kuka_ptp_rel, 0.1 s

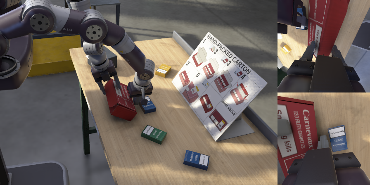R joints -2 67 26 47 28 44 -114, 556 -102 36, -3 32 -95, 100 8 0, 0. L joints -38 58 4 101 -82 13 29, 453 -54 84, 33 2 -94, -94 -2 -33, 59. Torso joints 854. Base. Camera 267 -1070 858, 23 76 -61, 97 -24 7

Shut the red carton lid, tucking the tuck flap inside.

R: PTP_REL {A1 0.00, A2 -0.05, A3 0.03, A4 0.04, A5 0.02, A6 -0.03, A7 -0.03}
L: PTP_REL {A1 -0.67, A2 -1.51, A3 3.51, A4 -1.33, A5 -5.45, A6 1.31, A7 6.03}
L: GRIP(54.5)
